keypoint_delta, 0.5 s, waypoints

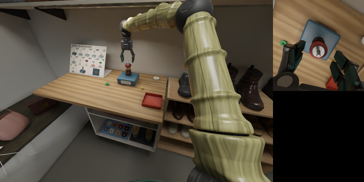R -72 292 839, 1 100 0, 99 -1 -13, 74. Head -27 36. Camera 503, 0 59 81, 100 0 0

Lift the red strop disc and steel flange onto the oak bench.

R499534500512501498489501501
